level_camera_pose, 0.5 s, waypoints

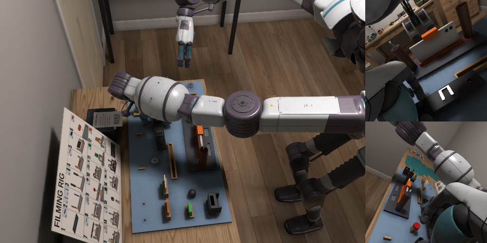R 24 983 1067, -4 98 -21, -16 -21 -96, 32, tips 21 31 154, 33 84 155, 9 84 154. L -83 1138 855, 0 100 -1, -99 0 -17, 16, tips 24 -33 133, 26 -83 135, 9 -55 79. Base. Camera 1167, 1 79 61, 100 -1 0
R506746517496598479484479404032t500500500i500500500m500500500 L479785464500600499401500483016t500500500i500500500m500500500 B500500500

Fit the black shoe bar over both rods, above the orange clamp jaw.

R506746517496598479484479404033t500499500m500499500 L488765459500600500431500428001t501488496i502512495m500500501
